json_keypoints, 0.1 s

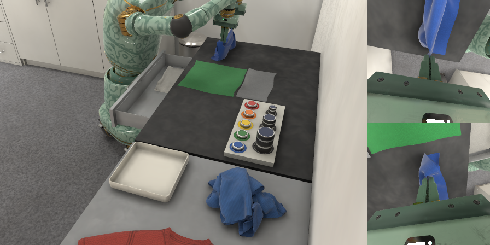R 579 -98 872, -5 -1 -100, -100 0 5, 3. L 579 76 873, -5 1 -100, -100 -1 5, 1. Base. Camera 918 -1603 1553, -27 75 -61, 94 34 0
{"right": {"points": [585.7, -97.3, 992.2, 590.5, -98.1, 871.8, 568.0, -98.1, 873.0]}, "left": {"points": [585.6, 74.8, 992.4, 568.7, 75.8, 873.1, 590.0, 76.1, 872.0]}, "base": [0.0, 0.0, 0.000]}

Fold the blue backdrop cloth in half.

{"right": {"points": [607.9, -96.6, 975.5, 609.3, -97.5, 855.1, 589.3, -97.6, 856.5]}, "left": {"points": [606.3, 76.0, 974.6, 588.2, 76.2, 855.6, 608.1, 76.5, 854.2]}, "base": [0.1, 0.1, 0.000]}
